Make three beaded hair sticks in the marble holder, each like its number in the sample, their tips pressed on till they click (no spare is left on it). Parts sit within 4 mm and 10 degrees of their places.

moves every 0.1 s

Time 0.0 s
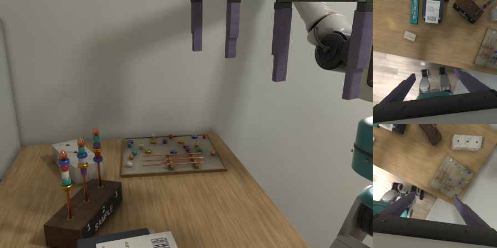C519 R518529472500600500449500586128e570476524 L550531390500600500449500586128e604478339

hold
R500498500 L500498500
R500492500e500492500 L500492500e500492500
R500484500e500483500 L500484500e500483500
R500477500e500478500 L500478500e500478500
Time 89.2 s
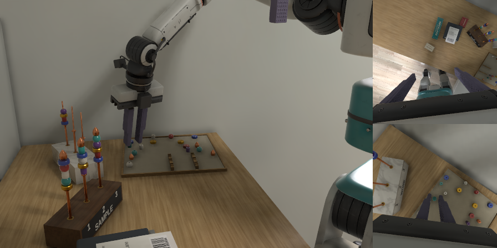C519 R464593487484596521580500560024e525482505 L542505356500600500434500575128e604451316

hold
R500500500
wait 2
R500504499
R500509499
R500513500
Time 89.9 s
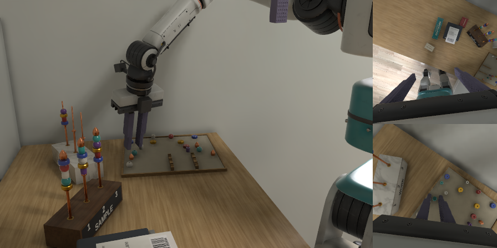C519 R464596487484596521580500560024e525484504 L542505356500600500434500575128e604451316

R500514500
R501511500
R501507500
R500504500
hold
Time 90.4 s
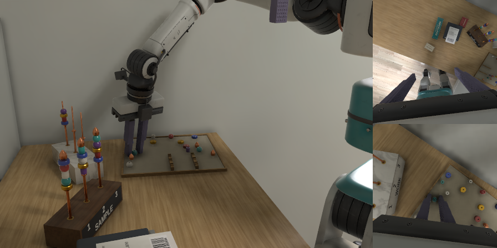C519 R464600487484596521580500560024e523487504 L542505356500600500434500575128e604451316

hold
R500500500500500500486
hold
hold
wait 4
R500500500499500500495
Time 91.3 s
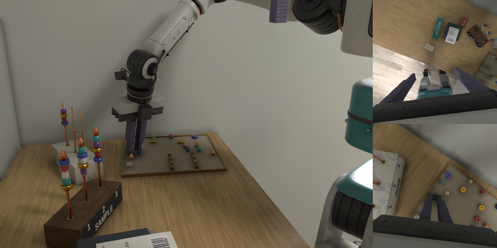C519 R464600487484596521580500560015e523487504 L542505356500600500434500575128e604451316

hold
hold
R500492500
R499483500
R496473500501499500500
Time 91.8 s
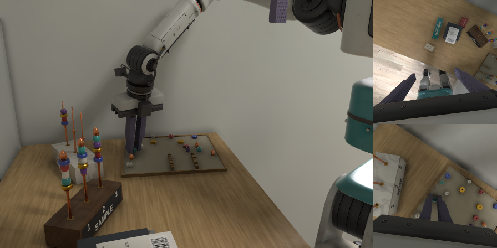C519 R464597487484597520580501560015e524484504 L541505356500600500434500575128e604451316

R493466499500498499500
R483461498500498500500
R475460497500498500500
R470461495500497499500
R468462495500497500500
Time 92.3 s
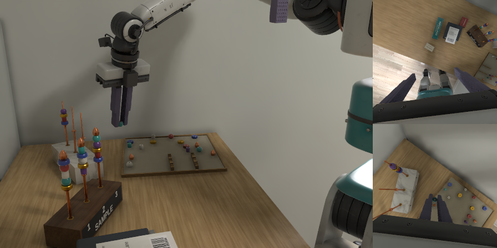C519 R454576485484597520577500563015e526481505 L542505356500600500434500575128e604451316

R469461496500498501500e491517498
R472460496501498501500
R477457497501497500500
R481457498501497500500
R476470498501497501500
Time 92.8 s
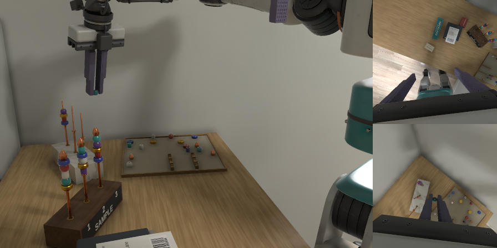C519 R440553483483597519574500567015e520492502 L542505356500600500434500575128e604452316

R469488498501498501500e469567471
R466502497500499500500e467556459
R464505493501498501500
R469506494502498501500
R477505497
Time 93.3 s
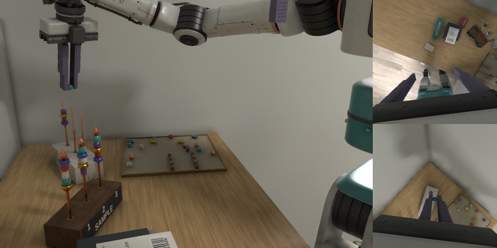C519 R424552481483597517572500570015e504513484 L542505356500600500434500575128e604451316

R485503499502499502500
R492501500
hold
hold
hold
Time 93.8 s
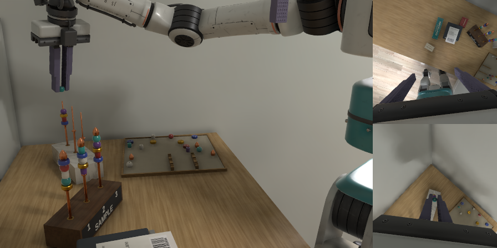C519 R420553481481596518571500571015e502513480 L542505356500600500434500575128e604451316

R500501500
R500503500
R499504500
R499505501
R500506501
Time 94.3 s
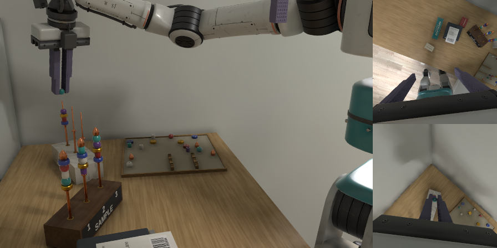C519 R420555481481596519571500571015e503514480 L542505356500600500434500575128e604451316

R500505501
R499505500
R499505500
R500506500
R500505500
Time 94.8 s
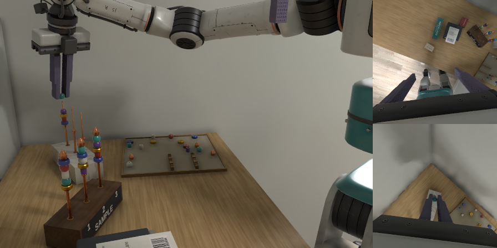C519 R420558481481596519571500571015e503515481 L542505356500600500434500575128e604451316

R500504500
R500505500
R500506500
R500505500
R500503500
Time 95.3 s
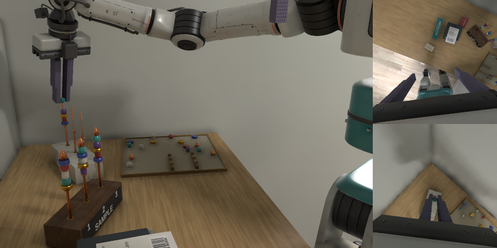C519 R420561481481596519571500570015e504515481 L542505356500600500434500575128e604451316

R500502500
hold
hold
R501504499
R501509499
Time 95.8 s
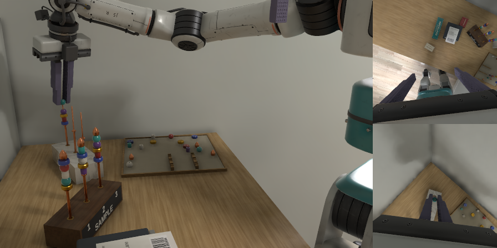C519 R420562481481596519571500570015e504516482 L542505356500600500434500575128e604451316

R501509500
R500506500500500500510
R500503499500500500509
hold
hold
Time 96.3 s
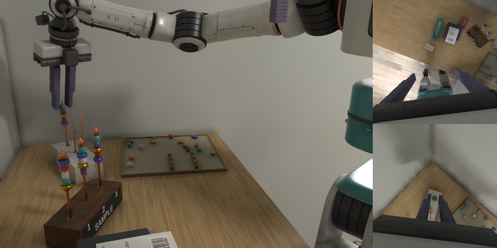C519 R420565481481596519571500571024e504517482 L542505356500600500434500575128e604451316

R500498500
R500491500
R502482500500500500497
R508472500500498500500
R516468501500496500500
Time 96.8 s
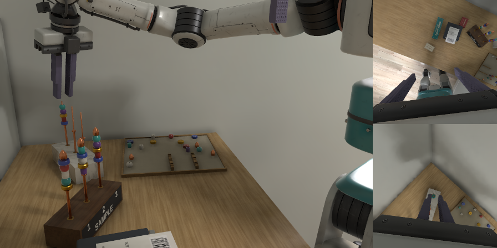C519 R422555481481596518569500572021e504514483 L541505356500600500434500575128e604451316

R526482501500492500500
R533500500500489500500e533465549
R537514498500487499500e539437547
R539528496499487498500e537431531
R539540497498487498500
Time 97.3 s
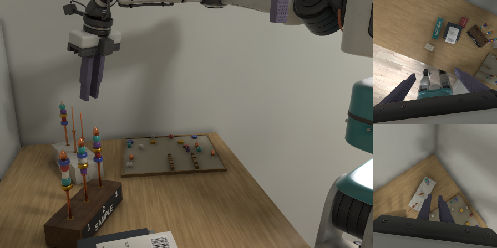C519 R440561480477596515552499585021e521491503 L542505356500600500434500575128e604452316

R538544498498486499500
R538543499499486499500
R539542499499486499500
R535540498499487499500
R526538498499488499500
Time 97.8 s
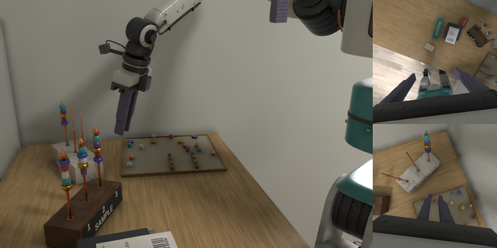C519 R460583479475596508529500596021e530478506 L542505356500600500434500575128e604452316

R516534499499490499500
R508526499500493499500
R502516500500495500500
hold
hold
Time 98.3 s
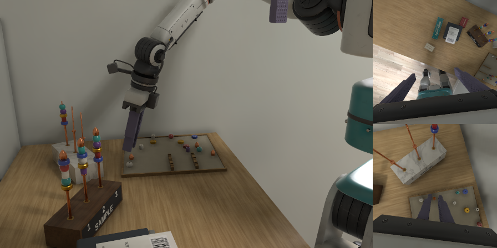C519 R462593479474597505519500598021e529480506 L542505356500600500434500575128e604452316

hold
R500500500
hold
R500505500
R500510499
R500513500
R500513500
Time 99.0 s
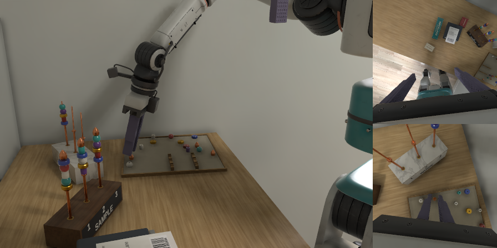C519 R462597479474597505519500598021e527482506 L542505356500600500434500575128e604452316

R500511500
R500507500
R500504500
hold
hold
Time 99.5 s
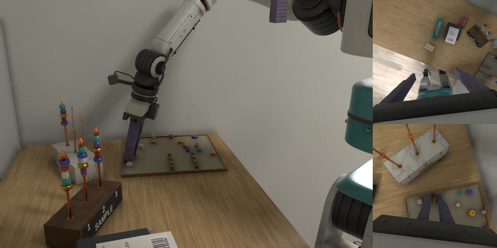C519 R462600479474597505519500598021e526484505 L542505356500600500434500575128e604452316

R500499500500500500479
hold
R500500500
hold
hold
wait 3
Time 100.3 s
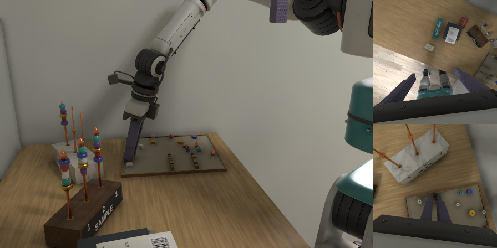C519 R462600479474597505519500598012e526484505 L542505356500600500434500575128e604452316

R500491500500501500500
R499480500500502500500
R495468500500505500500
R488460501500509500500
R479456501500511499500e504498502
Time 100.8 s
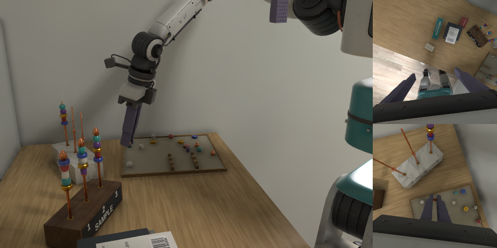C519 R460587479474596507527500596012e529479506 L542505356500600500434500575128e604452316

R470456501500512499500e497508501
R466457501500513500500
R466457502501512501500
R471454502501512501500
R475453502500513500500
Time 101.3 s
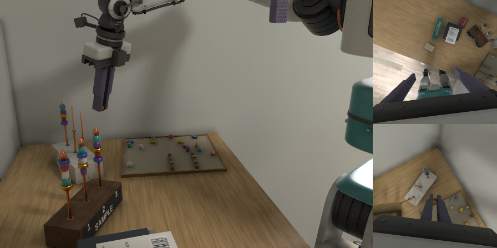C519 R443563480477597513548500588012e525485505 L542505356500600500434500575128e604451316

R473461502500513501500e477538489
R470472503501513501500
R466487503501512501500e462567462
R463503502501511500500e462549450
R466508499502508500500
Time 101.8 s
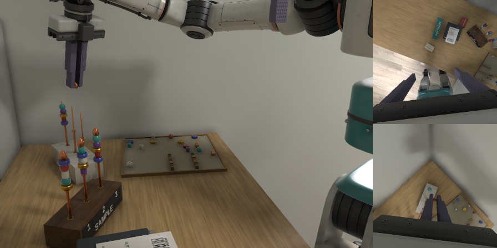C519 R427551481482597515567501574012e508511489 L541505356500600500434500575128e604452316

R475506499503505501500
R485503501502503502500
hold
R497500501
hold
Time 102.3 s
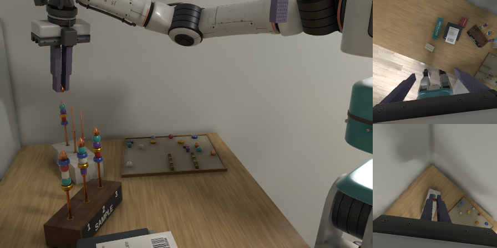C519 R420553481482597518571500570012e503513480 L542505356500600500434500575128e604451316

hold
R499501500
R499503500
R499505500
R499505500
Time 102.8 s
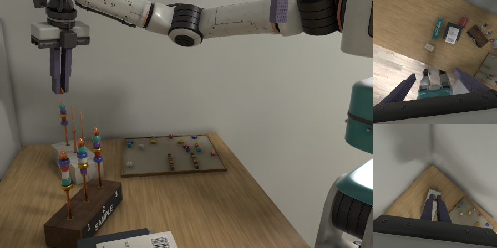C519 R420555481482597518571500571012e502513480 L542505356500600500434500575128e604452316

R499505500
R499505500
R499505500
R499505500
R500505500
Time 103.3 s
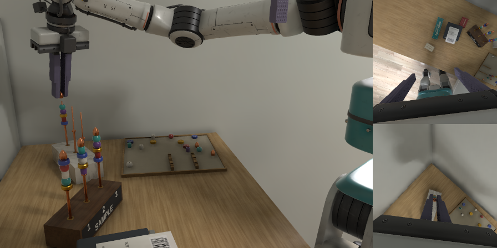C519 R419557481482597518571500571012e503514480 L542505356500600500434500575128e604452316

R500505500
R500505500
R500505500
R500505500
R500506500
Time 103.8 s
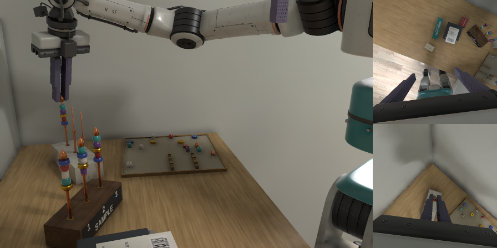C519 R419560481481597518571500571012e503515481 L542505356500600500434500575128e604452316

R500507500
R500508500
R500510500
R500511500
R500511500
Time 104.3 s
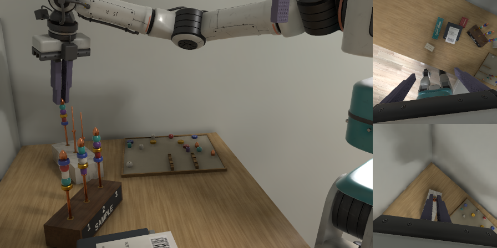C519 R419561481481596518571501571012e504515481 L542505356500600500434500575128e604452316

hold
R500501500
hold
R499501501500500500500
hold
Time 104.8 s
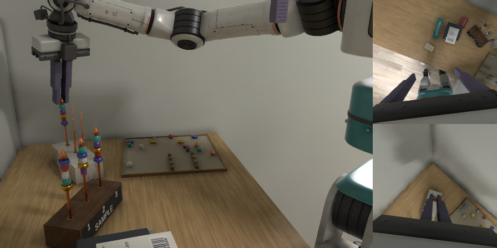C519 R419561481481597518571501571012e503515481 L542505356500600500434500575128e604452316

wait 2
R499501500500500500509
R498501499
R500501499
R502501499
R503501500
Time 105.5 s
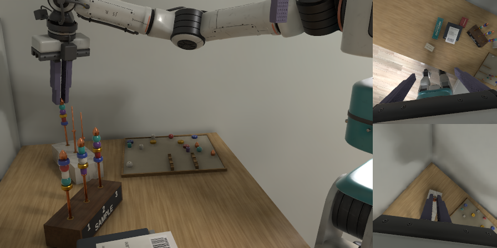C519 R419561481481596518571501571013e504515482 L542505356500600500434500575128e604452316

R504501500500500499509
hold
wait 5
R500501500500500500512
hold
hold
